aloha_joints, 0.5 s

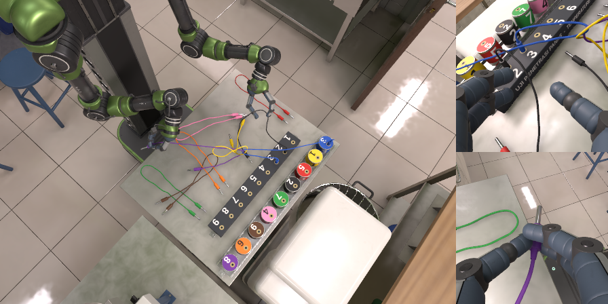R joints -38 -9 123 -56 -112 -167, 321 -200 125, -31 -64 -70, -94 31 14, 0, tips 0 -8 143, 12 0 143, -12 14 147. L joints 18 6 105 54 -112 7, 577 193 143, 71 -53 -48, -71 -56 -43, 36, tips 0 27 145, 12 -26 146, -12 -26 146. Torso joints 623. Base. Camera 855 -362 1369, -21 26 -94, 76 65 1
[0.321, 0.098, 1.832, 0.941, -1.953, 0.121, 0.29, 0.000, 0.027, 0.145, 0.012, -0.026, 0.146, -0.012, -0.026, 0.146, -0.655, -0.161, 2.145, -0.979, -1.950, -2.920, 0.00, 0.000, -0.008, 0.143, 0.012, 0.000, 0.143, -0.012, 0.014, 0.147, 0.623, 0.000, 0.000, 0.000]

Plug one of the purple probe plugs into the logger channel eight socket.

[0.299, -0.028, 1.883, 0.906, -1.953, 0.118, 0.14, 0.000, 0.018, 0.145, 0.012, -0.017, 0.146, -0.012, -0.017, 0.146, -0.654, -0.162, 2.144, -0.978, -1.948, -2.920, 0.00, 0.000, -0.002, 0.140, 0.012, -0.001, 0.143, -0.012, 0.002, 0.143, 0.623, 0.000, 0.000, 0.000]
